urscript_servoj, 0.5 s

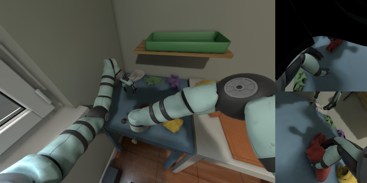R joints 121 9 -113 91 -141 77 -77, 498 112 760, 6 0 -100, 100 -2 6, 53, tips 13 8 104, 18 74 105, 3 73 105. L joints 69 20 22 61 150 163 27, 624 238 842, 0 0 -100, 0 100 0, 40, tips 13 -13 104, 18 -65 105, 4 -66 105. Torso joints 145. Base. Head 17 29. Camera 218 28 1258, 68 26 -68, 29 -96 -8
servoj([2.1078, 0.1552, -1.9642, 1.5844, -2.4687, 1.3426, -1.3489]) # right
rq_move(88) # right
set_thumb([0.013, 0.008, 0.104]) # right
set_index([0.018, 0.074, 0.105]) # right
set_middle([0.003, 0.073, 0.105]) # right
servoj([1.2125, 0.3562, 0.3785, 1.0696, 2.6108, 2.8406, 0.4695]) # left
rq_move(129) # left
set_thumb([0.013, -0.013, 0.104]) # left
set_index([0.018, -0.065, 0.105]) # left
set_middle([0.004, -0.066, 0.105]) # left
set_torso([0.145])
set_base([0.000, 0.000, 0.0000])
set_head([0.3003, 0.4998])

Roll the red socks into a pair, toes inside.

servoj([2.0701, 0.2013, -1.9050, 1.5059, -2.3012, 1.2727, -1.5236]) # right
rq_move(135) # right
set_thumb([0.013, 0.015, 0.104]) # right
set_index([0.018, 0.065, 0.105]) # right
set_middle([0.003, 0.066, 0.105]) # right
rq_move(130) # left
set_index([0.018, -0.064, 0.105]) # left
set_base([0.000, 0.000, -0.0001])
